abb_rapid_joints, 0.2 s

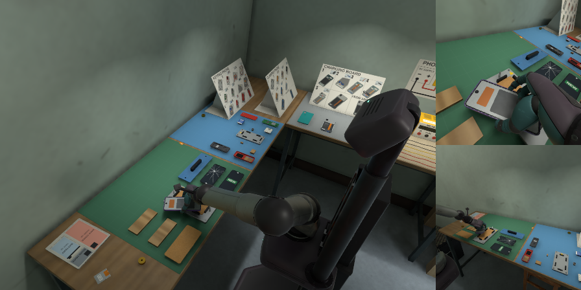R joints -78 51 -69 119 42 14 59, 524 103 65, 35 21 -91, 51 -86 0, 47, tips 15 6 124, 15 89 125, 6 45 63, -10 42 56, -22 41 51. Torso joints 610. Base. Camera 46 741 1012, 36 -70 -62, -87 -49 5
MoveAbsJ [-78.3,51.2,-68.6,119.2,42.5,14.3,59.0], vmax, fine, tool0;
g_MoveTo 46.6;
Set_thumb [15.1,5.7,124.5];
Set_index [15.2,89.5,125.4];
Set_middle [6.5,45.1,62.6];
Set_ring [-9.9,42.1,56.2];
Set_little [-21.6,41.4,51.0];
Set_torso [610.0];
Set_base [0.0,0.0,0.0];

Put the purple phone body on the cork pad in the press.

MoveAbsJ [-80.7,66.7,-78.9,114.8,43.9,32.7,77.2], vmax, fine, tool0;
g_MoveTo 31.2;
Set_thumb [15.9,19.9,124.3];
Set_index [16.0,75.8,125.5];
Set_ring [-10.0,42.3,55.9];
Set_little [-20.8,40.5,51.6];
Set_base [0.1,0.0,0.0];
